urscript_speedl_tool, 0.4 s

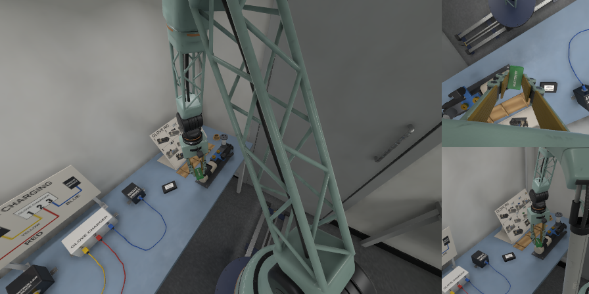R -127 671 506, 0 100 0, -93 0 -36, 39. Base. Head -14 44. Camera 857, 0 69 72, 100 0 0

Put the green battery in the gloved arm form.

speedl(in_tool([-0.027, -0.026, -0.001, 0.00, 0.01, -1.48]), a=5)
rq_move(212)
set_base([0.000, 0.000, 0.000])
set_head([0.00, 0.00])
